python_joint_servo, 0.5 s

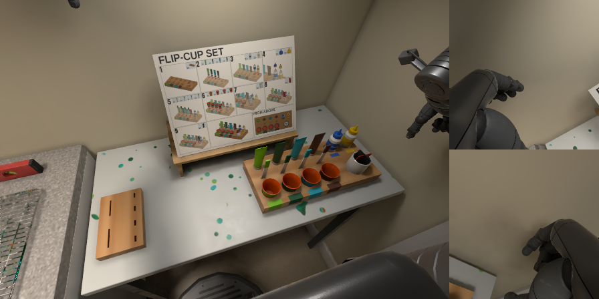R joints 93 101 -89 115 50 -106 103, 272 -618 245, 0 -10 -99, -10 -99 10, 35, tips 15 12 124, 15 82 126, 6 43 75, -10 40 66, -22 39 60. L joints 106 12 -55 61 56 -104 38, 581 91 514, 0 0 -100, -100 0 0, 96, tips 15 12 123, 21 -106 124, 4 -106 125, -13 -107 122, -28 -104 102. Torso joints 350. Base. Head -17 50. Camera 68 -26 617, 61 -19 -77, -29 -96 0
right.servo_j([1.626, 1.757, -1.550, 2.014, 0.864, -1.856, 1.804])
right.gripper.move(0.035)
right.move_thumb(0.015, 0.012, 0.124)
right.move_index(0.015, 0.082, 0.126)
right.move_middle(0.006, 0.043, 0.075)
right.move_ring(-0.010, 0.040, 0.066)
right.move_little(-0.022, 0.039, 0.060)
left.servo_j([1.857, 0.216, -0.952, 1.068, 0.982, -1.822, 0.661])
left.gripper.move(0.096)
left.move_thumb(0.015, 0.012, 0.123)
left.move_index(0.021, -0.106, 0.124)
left.move_middle(0.004, -0.106, 0.125)
left.move_ring(-0.013, -0.107, 0.122)
left.move_little(-0.028, -0.104, 0.102)
torso.move(0.350)
base.move(0.000, 0.000, 0.000)
head.move(-0.298, 0.872)

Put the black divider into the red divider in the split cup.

right.servo_j([1.628, 1.763, -1.541, 2.011, 0.862, -1.860, 1.789])
right.gripper.move(0.047)
right.move_thumb(0.015, 0.004, 0.124)
right.move_index(0.015, 0.089, 0.126)
right.move_ring(-0.010, 0.040, 0.065)
right.move_little(-0.021, 0.039, 0.059)
head.move(-0.297, 0.870)
